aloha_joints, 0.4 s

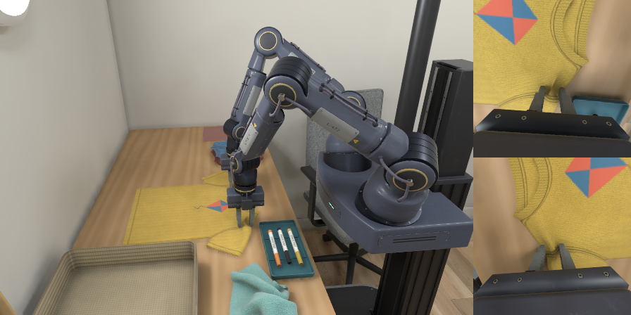R joints 12 47 -2 108 -44 26 -65, 430 -267 794, 1 0 -100, 100 2 1, 27. L joints -25 65 3 97 -40 33 -26, 422 -22 794, 1 0 -100, -100 -2 -1, 27. Torso joints 548. Base. Camera 518 886 1473, -7 -89 -44, -100 9 -2
[-0.433, 1.134, 0.046, 1.692, -0.691, 0.583, -0.460, 0.25, 0.208, 0.825, -0.041, 1.886, -0.762, 0.452, -1.136, 0.25, 0.548, 0.000, 0.000, 0.000]

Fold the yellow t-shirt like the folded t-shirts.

[-0.430, 1.146, 0.046, 1.688, -0.689, 0.584, -0.461, 0.24, 0.209, 0.836, -0.044, 1.882, -0.763, 0.453, -1.136, 0.24, 0.547, 0.000, 0.000, 0.000]
